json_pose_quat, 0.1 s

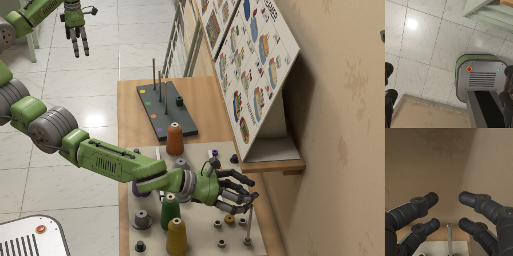R 629 -709 195, 91 -25 -34, -26 -96 -1, 23, tips 18 -20 147, 18 20 147, -18 20 146, -18 -20 147. L 427 308 127, 0 0 -100, 0 -100 0, 126, tips 18 74 147, 18 -74 147, -18 -74 147, -18 74 147. Base. Camera 123 -1537 1144, 31 73 -61, 92 -38 1
{"right": {"position": [0.629, -0.709, 0.195], "rotation": [0.074, 0.811, -0.111, 0.570], "gripper": 0.023, "thumb": [0.018, -0.020, 0.147], "index": [0.018, 0.020, 0.147], "middle": [-0.018, 0.020, 0.146], "ring": [-0.018, -0.020, 0.147]}, "left": {"position": [0.427, 0.308, 0.127], "rotation": [0.001, -1.000, 0.000, 0.001], "gripper": 0.126, "thumb": [0.018, 0.074, 0.147], "index": [0.018, -0.074, 0.147], "middle": [-0.018, -0.074, 0.147], "ring": [-0.018, 0.074, 0.147]}, "base": [0.000, 0.000, 0.000]}

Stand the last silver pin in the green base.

{"right": {"position": [0.632, -0.709, 0.189], "rotation": [0.077, 0.810, -0.108, 0.570], "index": [0.018, 0.019, 0.147], "middle": [-0.018, 0.019, 0.147], "ring": [-0.018, -0.019, 0.147]}, "left": {"position": [0.427, 0.308, 0.128], "rotation": [0.000, -1.000, 0.000, 0.001]}}
